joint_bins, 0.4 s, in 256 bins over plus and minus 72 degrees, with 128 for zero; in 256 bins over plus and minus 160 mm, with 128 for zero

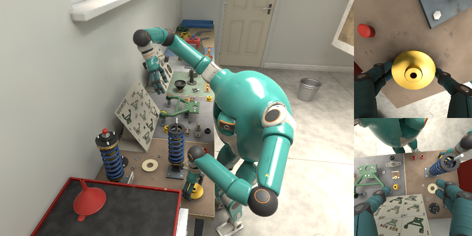R joints 144 80 -93 99 143 -102 0, 384 -197 409, -30 22 -93, 58 81 0, 94, tips 0 -56 145, 12 55 147, -12 55 146. L joints 73 56 -63 123 -112 90 -75, 386 147 18, 0 1 -100, -91 -42 -1, 84, tips 0 52 146, 12 -48 147, -12 -49 147. Torso joints 417. Base. Camera 741 686 895, -36 -73 -58, -90 44 0

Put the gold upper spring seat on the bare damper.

128 128 128 128 128 128 128 191 128 128 128 128 128 128 128 128 128 129 128 129 129 129 129 128 134 128 112 123 128 141 125 128 142 125 128 128 128 128
